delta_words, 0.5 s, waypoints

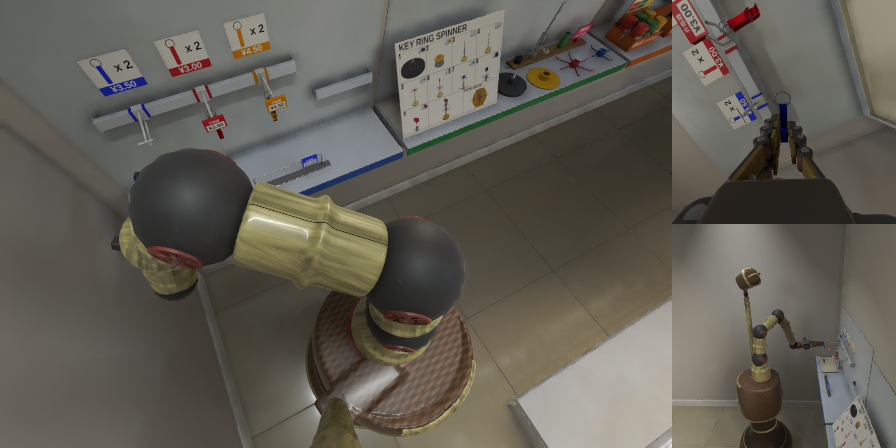R -456 608 423, -46 -1 89, -36 92 -17, 11. Base. Camera 826, 0 89 45, 100 0 0

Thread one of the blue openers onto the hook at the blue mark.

R left 1 up 5 near 3 tipnear 1 cw 2 tipleft 4 close 11 B500500500
